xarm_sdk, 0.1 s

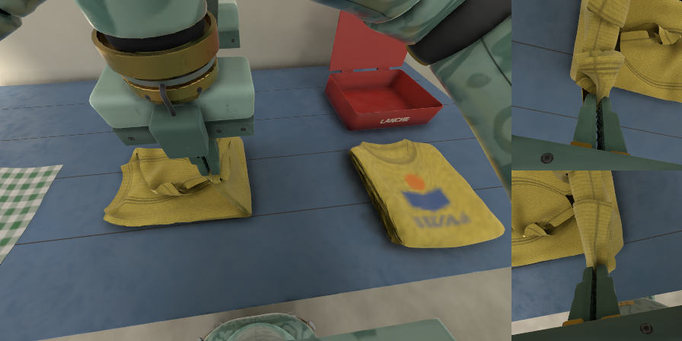R 392 35 163, 8 0 -100, 0 -100 0, 3. L 554 34 164, -8 0 -100, 0 100 0, 4. Base. Head -7 54. Camera 240 -7 353, 58 -7 -81, -12 -99 0
right.set_servo_cartesian([391.5, 34.6, 163.1, -180.0, -4.6, 0.1])
right.set_gripper_position(20)
left.set_servo_cartesian([553.5, 34.4, 163.8, 180.0, -4.8, -179.9])
left.set_gripper_position(30)
base.move(0.0, 0.0, 0.0)
head.move(-6.9, 54.3)

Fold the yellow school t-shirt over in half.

right.set_servo_cartesian([391.6, 33.7, 163.2, -179.9, -4.5, 0.1])
right.set_gripper_position(36)
left.set_servo_cartesian([553.4, 33.4, 163.7, 179.9, -4.8, -179.9])
left.set_gripper_position(47)
base.move(0.0, 29.7, 0.0)
head.move(-6.8, 54.2)
